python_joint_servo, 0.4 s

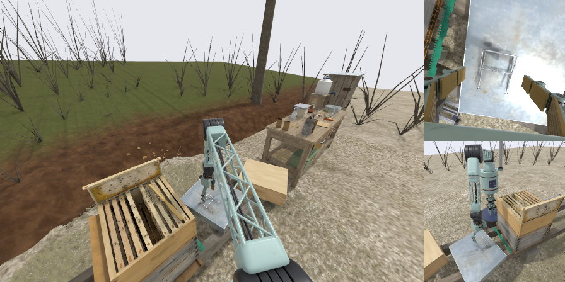R joints 30 77 83 0 19 -49, 770 -421 648, 2 -1 -100, 33 -94 1, 145. Torso joints 280. Base. Camera 49 151 1736, 67 -57 -48, -65 -76 0
arm.servo_j([0.517, 1.341, 1.453, 0.003, 0.331, -0.860])
arm.gripper.move(0.145)
torso.move(0.280)
base.move(0.000, 0.000, 0.000)

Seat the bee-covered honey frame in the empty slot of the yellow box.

arm.servo_j([0.475, 1.207, 1.537, 0.003, 0.395, -0.943])
arm.gripper.move(0.138)
